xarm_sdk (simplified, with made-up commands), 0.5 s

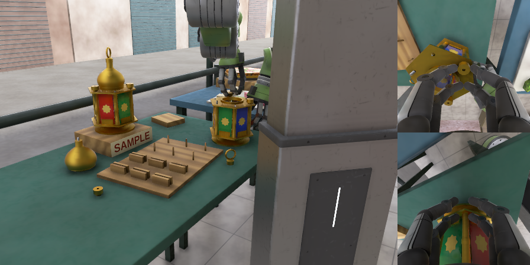R 393 -18 42, -13 35 -93, -93 -36 0, 17, tips 19 -17 147, 18 17 147, -18 17 146, -18 -16 147. L 409 46 164, -10 -8 -99, 67 -74 0, 22, tips 19 19 147, 18 -19 147, -18 -7 143, -18 8 143. Base. Camera -697 400 422, 92 -19 -34, -20 -98 0
right.set_servo_cartesian([392.8, -17.6, 42.2, -179.8, 21.8, -68.7])
right.set_gripper_position(118)
right.move_thumb(18.8, -16.8, 146.7)
right.move_index(18.4, 16.6, 146.8)
right.move_middle(-18.4, 16.8, 146.5)
right.move_ring(-18.4, -16.3, 146.6)
left.set_servo_cartesian([408.7, 46.1, 163.6, -179.9, 7.3, 42.0])
left.set_gripper_position(148)
left.move_thumb(18.8, 18.9, 147.2)
left.move_index(18.4, -19.0, 147.2)
left.move_middle(-18.4, -7.5, 143.4)
left.move_ring(-18.4, 8.2, 143.2)
base.move(0.0, 0.0, 0.0)

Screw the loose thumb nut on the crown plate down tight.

right.set_servo_cartesian([391.2, -19.1, 35.7, -179.9, 21.3, -68.6])
right.move_thumb(18.8, -17.0, 146.8)
right.move_index(18.4, 16.7, 147.0)
right.move_middle(-18.4, 22.2, 149.4)
right.move_ring(-18.4, -16.7, 146.7)
left.set_servo_cartesian([411.3, 43.6, 167.4, -179.9, 7.4, 52.5])
left.set_gripper_position(203)
left.move_thumb(18.9, 22.7, 146.1)
left.move_index(18.4, -24.0, 146.2)
left.move_middle(-18.4, -21.5, 146.5)
left.move_ring(-18.4, 22.1, 146.4)
base.move(-0.1, -0.1, 0.0)
